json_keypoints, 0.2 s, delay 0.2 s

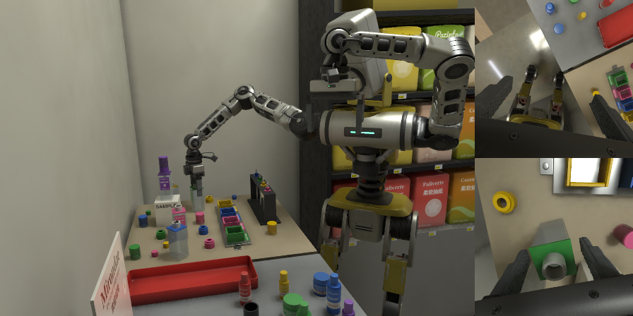R 178 -645 908, 0 0 -100, 58 81 1, 70. L 404 -9 1237, 0 0 -100, 0 -100 0, 110. Base. Camera 1290 244 1395, -83 -51 -24, -51 86 -5
{"right": {"points": [177.3, -645.9, 1027.5, 151.4, -681.9, 907.3, 203.9, -608.9, 907.8]}, "left": {"points": [403.7, -9.4, 1356.7, 403.7, -74.5, 1236.7, 403.6, 55.5, 1236.6]}, "base": [0.0, 0.0, 0.000]}

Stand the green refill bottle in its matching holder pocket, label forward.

{"right": {"points": [177.2, -645.9, 1028.2, 159.4, -670.8, 908.0, 195.8, -620.1, 908.4]}}
